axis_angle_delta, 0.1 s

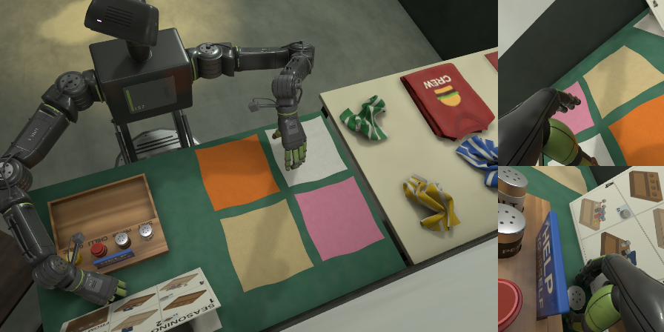R 608 -290 23, 0 -1 -100, 58 82 -1, 49, tips 15 15 124, 24 79 126, 6 78 126, -9 40 66, -21 39 60. L 430 329 205, 0 0 -100, -100 0 0, 96, tips 15 12 123, 21 -106 124, 4 -106 125, -13 -107 122, -28 -104 102. Base. Camera 862 -83 1216, -37 26 -89, 37 92 11

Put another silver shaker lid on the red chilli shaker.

right position: 0.0 -0.1 -0.5; thumb: 0.0 0.0 0.0; index: 0.1 0.1 0.0; middle: 0.0 0.1 0.0; ring: 0.0 0.0 -0.1; little: 0.1 0.0 0.0
left position: 0.0 0.0 0.0; rotation: -0.86 0.50 0.08 0.1
base: 0.0 0.0 0.0
